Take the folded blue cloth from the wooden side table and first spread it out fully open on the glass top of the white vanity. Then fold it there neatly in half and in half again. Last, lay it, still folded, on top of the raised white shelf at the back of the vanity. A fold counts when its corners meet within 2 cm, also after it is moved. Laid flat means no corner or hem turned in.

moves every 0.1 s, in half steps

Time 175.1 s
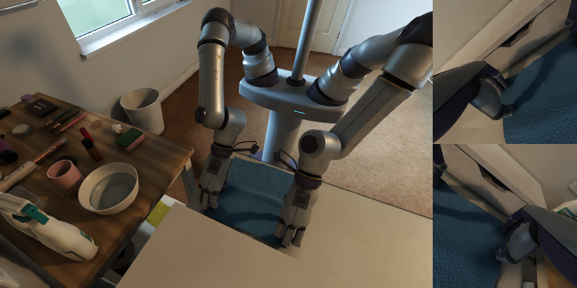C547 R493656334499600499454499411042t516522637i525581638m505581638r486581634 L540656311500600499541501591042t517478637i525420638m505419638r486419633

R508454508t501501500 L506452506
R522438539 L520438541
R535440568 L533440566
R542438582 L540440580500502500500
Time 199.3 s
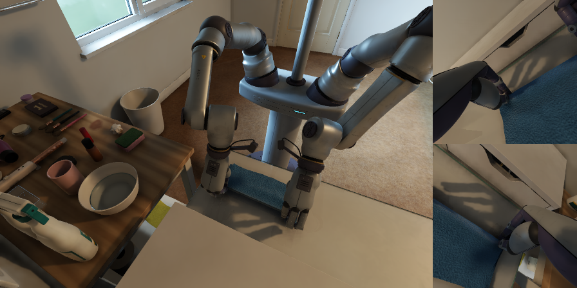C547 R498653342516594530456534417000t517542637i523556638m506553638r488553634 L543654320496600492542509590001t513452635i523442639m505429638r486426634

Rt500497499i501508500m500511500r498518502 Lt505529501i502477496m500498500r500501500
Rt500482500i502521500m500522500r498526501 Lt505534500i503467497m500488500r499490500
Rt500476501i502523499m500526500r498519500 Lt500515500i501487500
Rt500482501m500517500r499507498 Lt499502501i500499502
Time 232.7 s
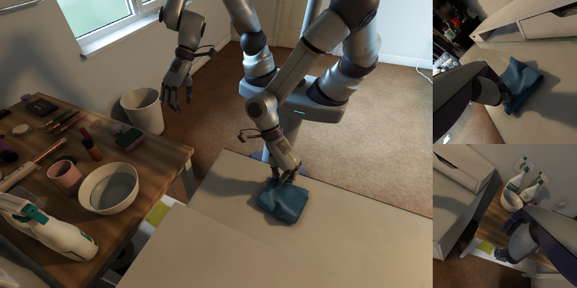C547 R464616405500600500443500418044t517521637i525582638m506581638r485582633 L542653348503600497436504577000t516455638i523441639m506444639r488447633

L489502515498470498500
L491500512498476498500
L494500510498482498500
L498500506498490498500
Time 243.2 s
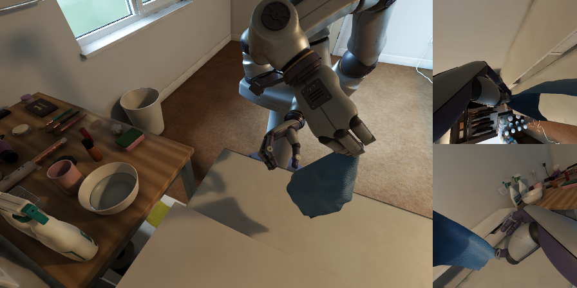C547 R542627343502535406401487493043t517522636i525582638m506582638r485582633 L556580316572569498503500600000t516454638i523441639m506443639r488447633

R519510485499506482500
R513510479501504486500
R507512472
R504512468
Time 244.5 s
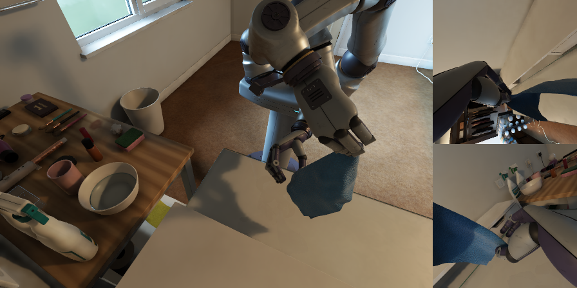C547 R545631335502535406400495496033t517526636i525576638m506576638r486578633 L556580316572569498503500600000t516454638i523441639m505443639r488447633

Rt500503500i500495500m500495500r500496500
Rt500503500i500495500m500495500r500496500
Rt500503500i500495500m500495500r500496500
Rt500503500i499495500m500495500r500496500
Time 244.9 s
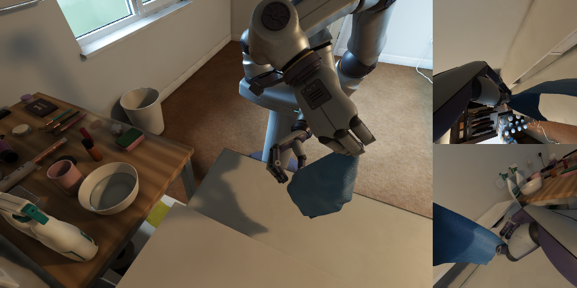C547 R545631335502535406400495496023t517530637i524569638m505569638r486572633 L556580316572569498503500600000t516454638i523441639m505443639r488447633

Rt500503500i499495500m500495500r500496500
Rt500504500i499495500m500495500r500496500
Ri499495500m500495500r500496500
Rt499504500i499494500m500495500r500496500
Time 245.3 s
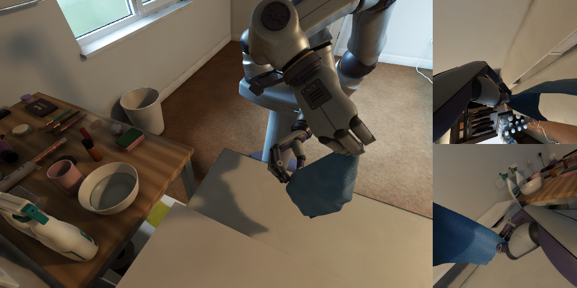C547 R545631335502535406400495496013t517534637i523563638m505563638r487567633 L556580316572569498503500600000t516454638i523441639m506443639r488447633

Rt499504500i499494500m500495500r500496500
Rt500504500i499494500m500495500r500496500
Rt500504500i499494499m500495500r500496500
Rt500504500i499494499m500495500r500496500
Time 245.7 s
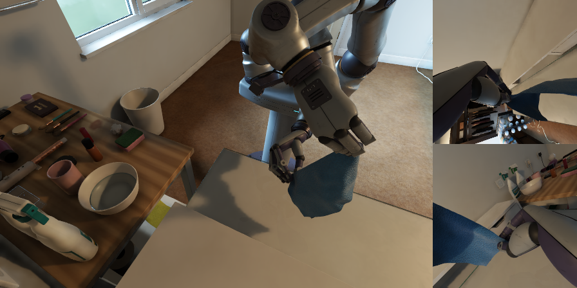C547 R545631335502535406400495496001t517538637i523555638m506557638r487562633 L556580316572569498503500600000t516454638i523441639m505443639r488447633

Rt500504500m500495500r500496500
Rt500505500m500496500r500496500
Rt500506500r500496500
Rt500504499i500498499m500499499r500495500
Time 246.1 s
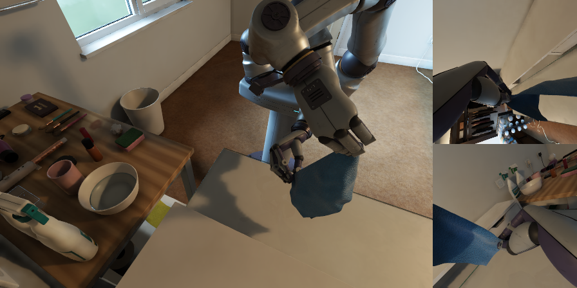C547 R545631335502535406400495496000t516539638i523555638m506554639r488557633 L556580316572569498503500600000t516454638i523441639m506443639r488447633

Rt501515495i499491497m500495498r500495500
Rt503526490i499485494m500491496
Rt504533485i498480491m500489494
hold
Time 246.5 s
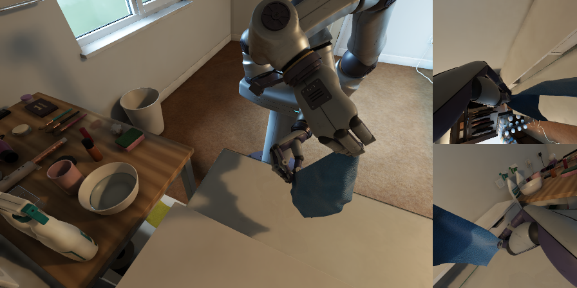C547 R545631335502535406400495496000t517540637i523554638m506552638r488553633 L556580316572569498503500600000t516454638i523441639m506443639r488447633

hold
hold
hold
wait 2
R490494501504498504500 L500498498500502504500
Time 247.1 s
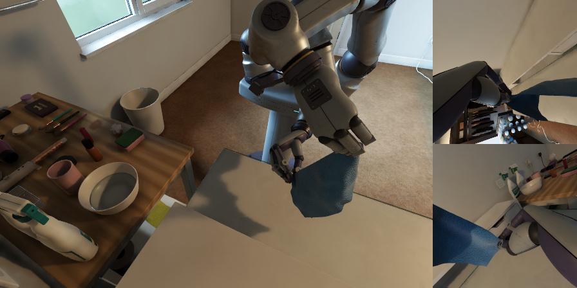C547 R545631335502535406400495495000t517540637i523554638m506552638r488553633 L556580316572570497503500600000t516454638i523441639m505443639r488447633

R480488503510494508500 L500498496500504508500
R474484503512492509500 L502498494499506510500
R472484503511490511500 L502498494499508512500
R468484502513488513500 L502500494499508514500
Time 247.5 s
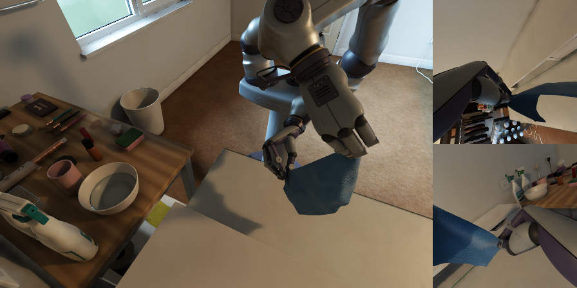C547 R539628336506544410401488488000t517540637i523554638m506552638r488553633 L556579314566575494508501600000t516454638i523441639m506443639r488447633

R466482502515488515500 L500502492497508514500
R464482502515490515500 L498504492497510514500
R464484500515488515500 L498504492499510516500
R460482498517486517500 L496508492499510518500
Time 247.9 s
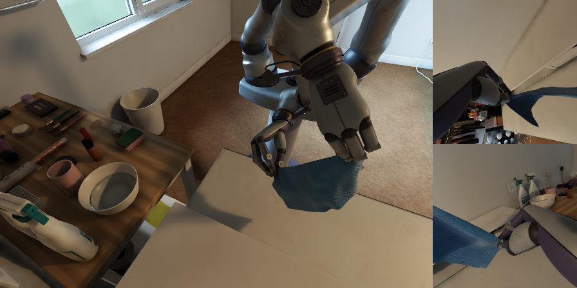C547 R531624336508555417405479477000t517540637i523554638m506552638r488553633 L555581312556582489515504599000t516454638i523441639m505443639r488447633

R458482500517486517500 L496512492497510518500
R456482500517486517500 L496516492497512518500
R458484498519486517500 L494518492499512516500
R456484496519486519500 L493520490499512518500
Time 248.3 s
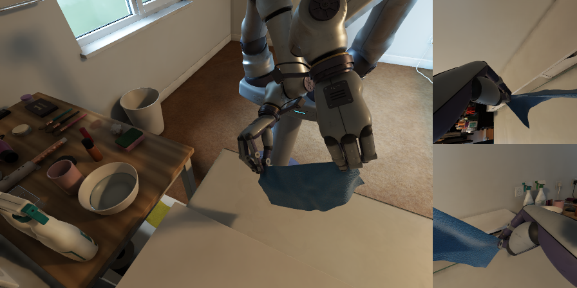C547 R522621336508567426412471463000t517540637i523554638m506552638r488553633 L553585310544588483523507597000t516454638i523441639m505443639r488447633

R454486494519486519500 L491524490497512518500
R454488494519486517500 L489526489497512518500
R454488494519486517500 L486530491499510518500
R454490492519484519500 L484532491499510520500
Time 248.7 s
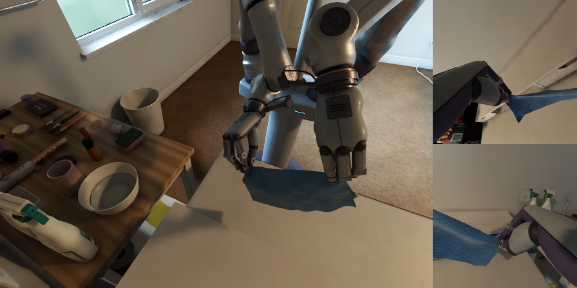C547 R512619335506578437421465450000t517540637i523554638m505552638r488553633 L550591308530593479529512595000t516454638i523441639m505443639r488447633

R454490490519484519500 L482534491497512520500
R452492490519484519500 L482538491497512518500
R454496490519486517500 L480538491499512518500
R456498490517488517500 L478540491499512518500
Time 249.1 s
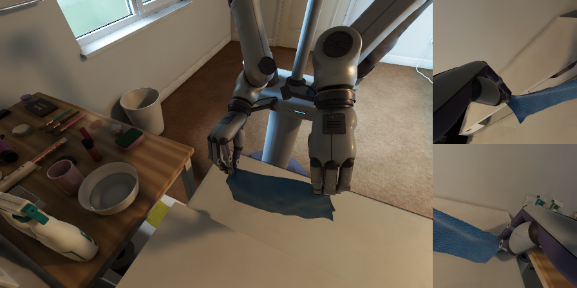C547 R502618333501586450432464436000t517540637i523554638m506552638r488553633 L545599306515596475535518592000t516454638i523441639m506443639r488447633

R457496488517486517500 L476542491497510518500
R459498488517486517500 L476542493497510518500
R459498488517486517500 L476540493499510516500
R463500488515488515500 L476538493499510516500
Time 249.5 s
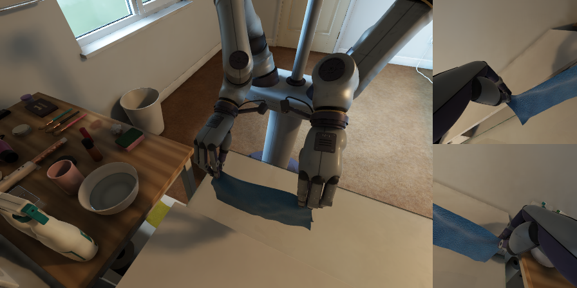C547 R492618331494592461444465425000t517540637i523554638m506552638r488553633 L539608304501596473539524589000t516454638i523442639m505443639r488447633

R463502488515488513500 L474538493497510514500
R467502488513488513500 L476536493497508514500
R469502488511490513500 L476536495499508514500
R473502489511490513500 L478532495499508512500
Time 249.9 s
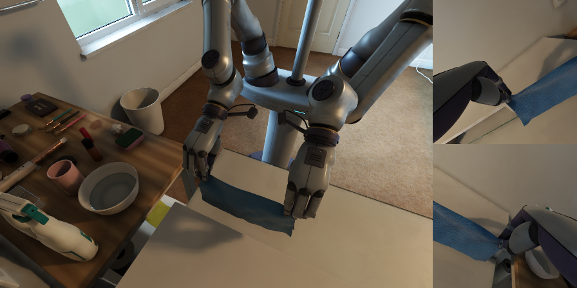C547 R485619329488594469453468418000t517540637i523554638m506552638r488553633 L534616303490596473542529586000t516454638i523442639m505443639r488447633

R474502491511492511500 L480528497499506510500
R484502495 L488516497500504506500
R496502498502498502500
R500500500500498500500
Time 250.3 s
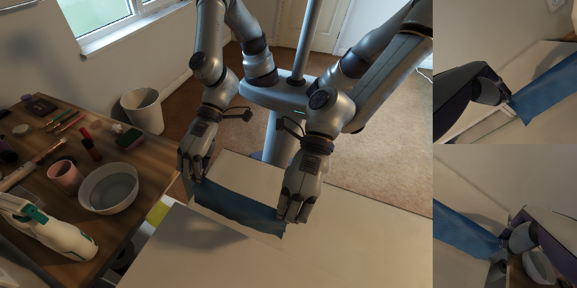C547 R482619328486595473457469415000t517540637i523554638m505552638r488553633 L531620303486595473543531585000t516454638i523442639m506443639r488447633

hold
hold
hold
hold
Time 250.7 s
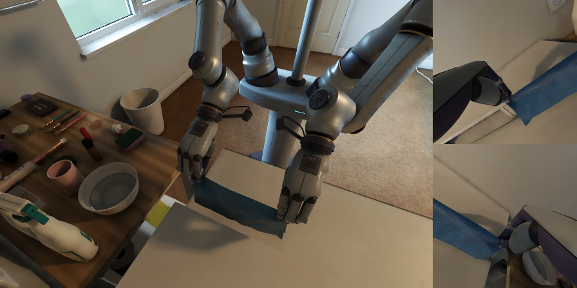C547 R482619328486595473457469415000t517540637i523554638m506552638r488553633 L531619303486595473543531585000t516454638i523442639m505443639r488447633

hold
hold
hold
hold
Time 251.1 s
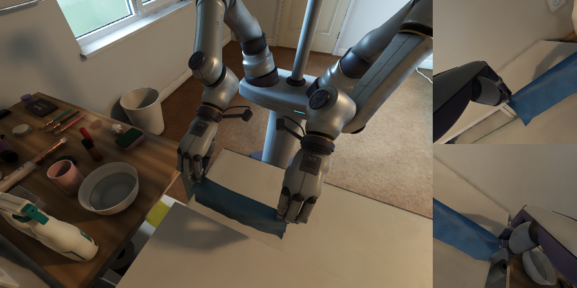C547 R482619328486595473457469415000t517540637i523554638m505552638r488553633 L531619303486595473543531585000t516454638i523442639m506443639r488447633

hold
hold
hold
hold
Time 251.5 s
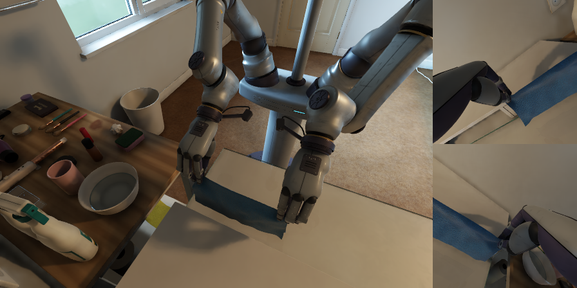C547 R482619328486595473457469415000t517540637i523554638m506552638r488553633 L531619303486595473543531585000t516454638i523442639m506443639r488447633

R496522492 L496522492
R495544488 L495542488
R504548506 L504548506
R516538535502500500500 L516540535502500500500
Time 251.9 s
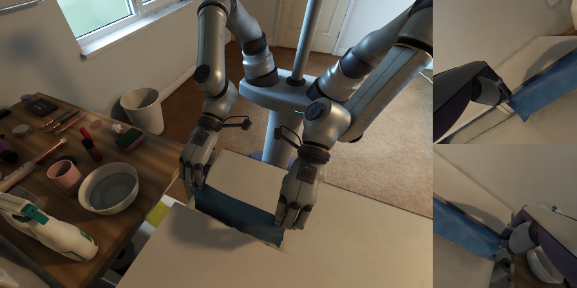C547 R483627329486595473457470415000t517540637i523554638m506552638r488553633 L532627304486595473543530585000t516454638i523442639m506443639r488447633

R527532555 L527534557
R535526566504500498500 L535526566502500498500
R533518562 L533520562504500498500
R527516551 L525516551504500498500
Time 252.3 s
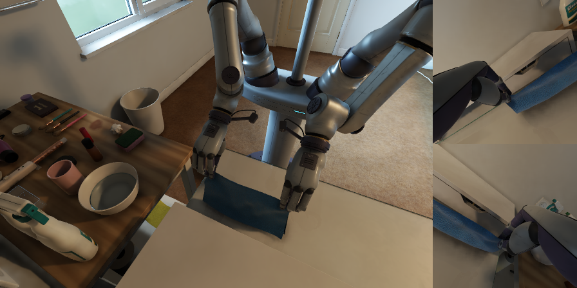C547 R489632342487596474457471414000t517540637i523554638m506552638r488553633 L539633317487596475543528586000t516454638i523442639m506443639r488447633

R515510529 L515510527
L504502508
hold
R498500500502500500500
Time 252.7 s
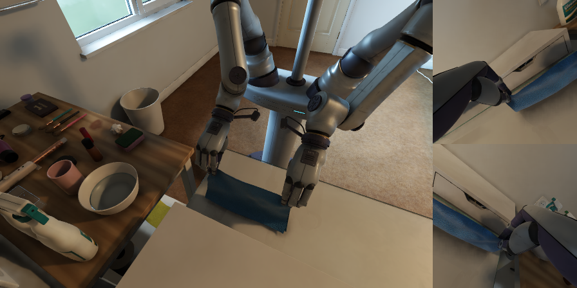C547 R491633344487596475457472414000t517540637i523554638m506552638r488553633 L540633319487596475543528586000t516454638i523442639m505443639r488447633

L500500500
R500500500
hold
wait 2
R509512518504500496500 L509512518504500498500
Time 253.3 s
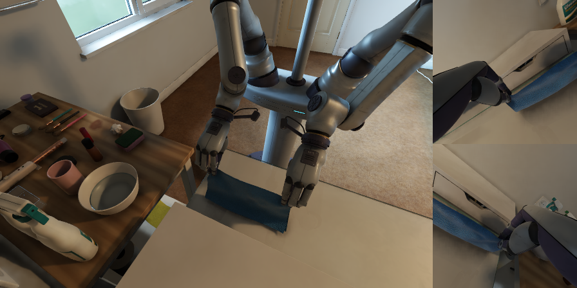C547 R491633344487596475457472414000t517540637i523554638m505552638r488553633 L540633319487596475543528586000t516454638i523442639m506443639r488447633

R518526537508500494500 L518526537508500494500
R524532547512500495500 L524534545512500495500
R526536547512500495500 L524538547512500495500
R524542545514500493500 L524542545514500493500
